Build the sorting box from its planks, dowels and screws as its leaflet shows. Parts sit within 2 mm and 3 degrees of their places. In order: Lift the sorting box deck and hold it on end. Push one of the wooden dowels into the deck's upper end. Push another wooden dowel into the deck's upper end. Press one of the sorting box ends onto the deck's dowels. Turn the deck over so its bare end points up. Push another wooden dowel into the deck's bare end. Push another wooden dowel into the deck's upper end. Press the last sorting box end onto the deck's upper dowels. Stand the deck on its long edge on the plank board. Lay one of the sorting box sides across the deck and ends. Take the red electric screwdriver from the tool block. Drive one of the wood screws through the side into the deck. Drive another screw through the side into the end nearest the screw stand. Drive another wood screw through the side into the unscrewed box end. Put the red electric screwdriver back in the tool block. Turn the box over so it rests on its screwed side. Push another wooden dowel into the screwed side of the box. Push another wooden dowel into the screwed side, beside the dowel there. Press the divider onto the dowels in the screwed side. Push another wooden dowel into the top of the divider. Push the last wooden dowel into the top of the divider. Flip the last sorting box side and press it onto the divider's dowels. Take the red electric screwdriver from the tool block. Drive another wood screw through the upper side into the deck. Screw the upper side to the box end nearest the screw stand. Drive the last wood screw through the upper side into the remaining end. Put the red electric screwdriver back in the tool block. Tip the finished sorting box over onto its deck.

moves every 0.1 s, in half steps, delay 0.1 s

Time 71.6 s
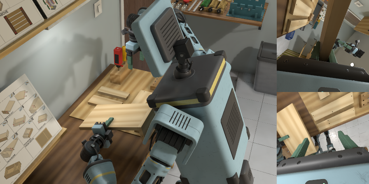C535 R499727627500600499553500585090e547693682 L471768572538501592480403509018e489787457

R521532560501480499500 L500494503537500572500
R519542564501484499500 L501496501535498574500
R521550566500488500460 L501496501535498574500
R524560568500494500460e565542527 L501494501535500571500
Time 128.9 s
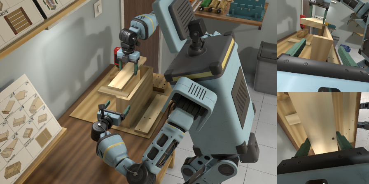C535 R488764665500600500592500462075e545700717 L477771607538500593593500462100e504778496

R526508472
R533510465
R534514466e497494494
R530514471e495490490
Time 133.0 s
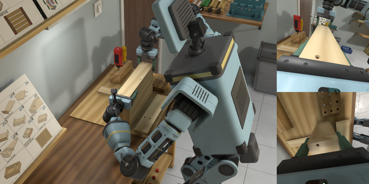C535 R513775693501600500593499462075e576709737 L489769635537500593593500463075e497785514

L497500503500496500490
hold
hold
hold
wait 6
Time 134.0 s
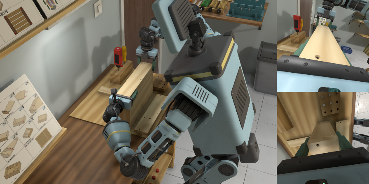C535 R513775693501600500593499462075e576709737 L489769635538500593593500462075e497785515

R500500500500502500521
hold
hold
hold
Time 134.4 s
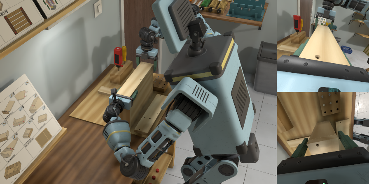C535 R513775693501600500592499462096e576709737 L489769635538500593593500462075e497785515

R500492500
R500474500 L496500502501496501500
R499452501500498500500e510476498
R496434504500494500500e508468494
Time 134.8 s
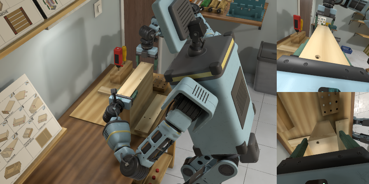C535 R513771693501600500592499462096e576708737 L489769635537500593593500463075e497785515

R488432510500484500500
R477452522500466500500
R464468532500452500474
R458480537500446500500
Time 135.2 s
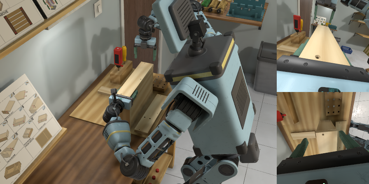C535 R510759697500600500598500479096e577703736 L489769636537500593593500463075e497785515

R453484539500444500500
R455484540500442500500e476496491
R456484538500442500500
R456484538501442501500
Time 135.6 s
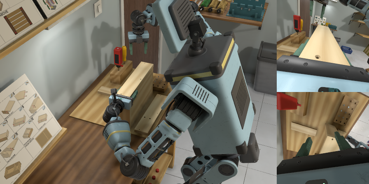C535 R500755705500600499598500521070e572703735 L489769636538500593593500462075e497785515

R456486538501442501500
R456484538500442500500
R456484538500442500500
R456484538500442500500
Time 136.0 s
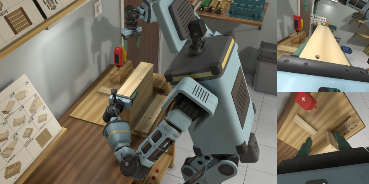C535 R490751713500600499580500561070e566703732 L489769636537500593593500463075e497785515

R453486539501444501500e464494480
R452494540501450501500
R452506543501458501500
R449522546500470500500
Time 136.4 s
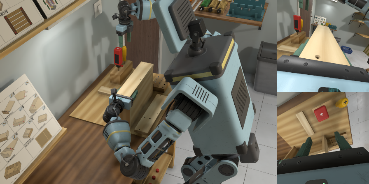C535 R480749721500600499550501586070e558703728 L489769636537500593593500463075e497785515

R451530541501482501500
R460532534501490501500
R474524522
R488512510
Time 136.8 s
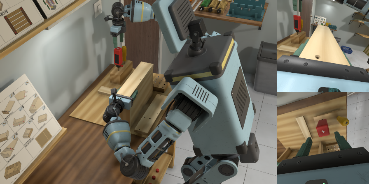C535 R471755730500600499539501592070e548707723 L489769636537500593593500463075e497785515

hold
hold
hold
hold
hold
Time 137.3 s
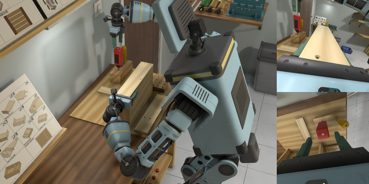C535 R470756730500600500539501592070e547708722 L489769636537500593593500463075e497785515

hold
L497500500
hold
R500510500
R500522500
R499542501503500500500
R499558499
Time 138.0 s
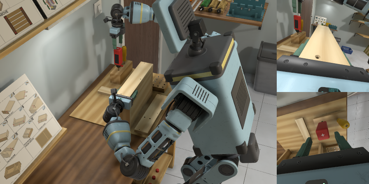C535 R470758730500600500539501592070e547709723 L489769636537500593593500463075e497785515

R499572499
R499574501
R499568501
R500556500
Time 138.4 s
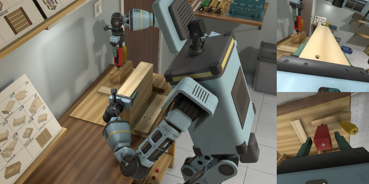C535 R470773730500600501539499592070e547716724 L489769636537500593593500463075e497785515

R500540500
R500524500
hold
R500502500
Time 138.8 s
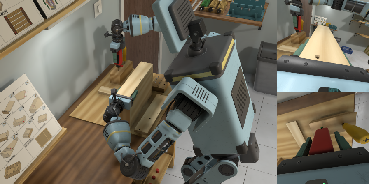C535 R470782730500600501539499592070e547720725 L489769636537500593593500463075e497785515

R499500501500500500460
R500500500500500500460
R499500499500500500460
R500500500500500500460
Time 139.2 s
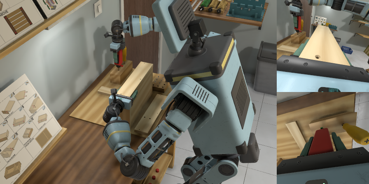C535 R470782730500600501539499592046e547720725 L489769636537500593593500463075e497785515

R500498500500500500490e501492499
R500492500500500500490
R499480499500500500490
R500462500
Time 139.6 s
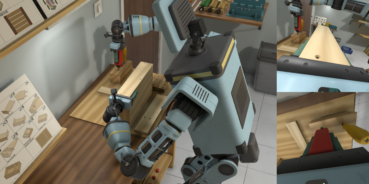C535 R470782730500600501539499592042e547719724 L489769636537500593593500463075e497784515

R500444500
R500428500
R503422497
R517430494
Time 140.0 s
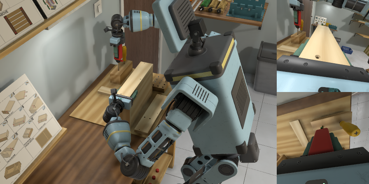C535 R470771730500600501539499592042e547714724 L489769636537500593593500463075e497784515

R535448489
R562470481
R584490471e582488546
R595502468e589494545
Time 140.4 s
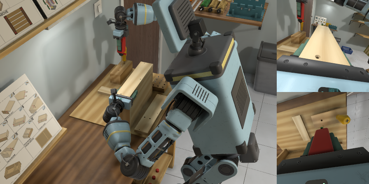C535 R477760728500600501539499592042e555709728 L489769636537500593593500463075e497784515

R596504467e588504538
R598504465e586508531
R598506465e583510525
R599504467e584508521
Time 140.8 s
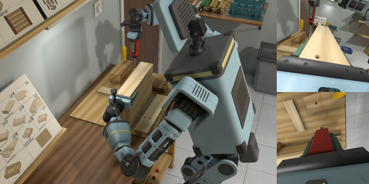C535 R498760721499600501539499592042e574709737 L489769636537500593593500463075e498784515

R599506467
R596504467
R595506465
R580514470
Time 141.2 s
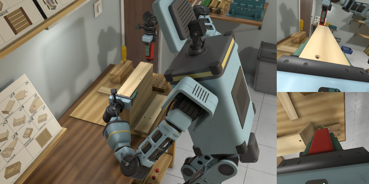C535 R517761715499600501539499592042e592712741 L489769636537500593593500463075e497785515

R560526479
R535530489
R513526495
R501516499
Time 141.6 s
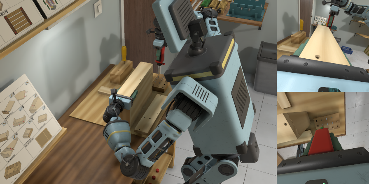C535 R533766709500600501539499592042e603717742 L489769636537500593593500463075e497785515

hold
hold
R500498500
hold
